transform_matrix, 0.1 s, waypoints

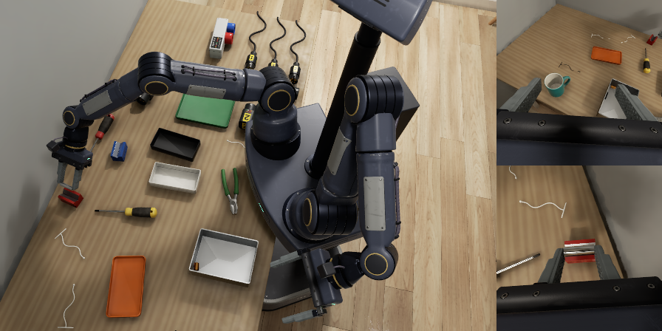R 724 -225 87, 45 49 -75, 74 -67 0, 44. L 248 348 359, 80 -11 -58, -14 -99 -1, 110. Base. Camera 415 501 1290, -18 -44 -88, -95 32 4
right matrix: 0.501 0.739 0.450 0.724 0.553 -0.674 0.490 -0.225 0.666 0.004 -0.746 0.087; gripper: 0.044
left matrix: 0.578 -0.140 0.804 0.248 -0.090 -0.990 -0.108 0.348 0.811 -0.010 -0.584 0.359; gripper: 0.110
base: 0.000 0.000 0.000

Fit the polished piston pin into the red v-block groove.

right matrix: 0.501 0.739 0.450 0.729 0.553 -0.674 0.490 -0.219 0.666 0.003 -0.746 0.070; gripper: 0.034
left matrix: 0.577 -0.140 0.805 0.248 -0.090 -0.990 -0.108 0.348 0.812 -0.010 -0.584 0.359
